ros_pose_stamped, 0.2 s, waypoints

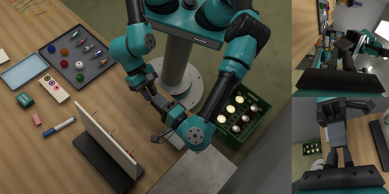R 687 46 164, 29 64 -71, 91 -42 0, 18. L 700 72 168, -42 -91 -1, -1 0 100, 17. Camera 1118 165 972, -45 -15 -88, -38 92 4
right_pose: {position: {x: 0.6875, y: 0.0461, z: 0.1643}, orientation: {x: -0.777, y: -0.499, z: -0.322, w: 0.207}}
right_gripper: {position: 0.0176}
left_pose: {position: {x: 0.7003, y: 0.0718, z: 0.1683}, orientation: {x: 0.693, y: -0.153, z: -0.149, w: 0.689}}
left_gripper: {position: 0.0168}

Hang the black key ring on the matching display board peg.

right_pose: {position: {x: 0.6879, y: 0.0458, z: 0.1642}, orientation: {x: -0.781, y: -0.496, z: -0.321, w: 0.206}}
right_gripper: {position: 0.0000}
left_pose: {position: {x: 0.7000, y: 0.0714, z: 0.1685}, orientation: {x: 0.697, y: -0.153, z: -0.149, w: 0.685}}
left_gripper: {position: 0.0000}
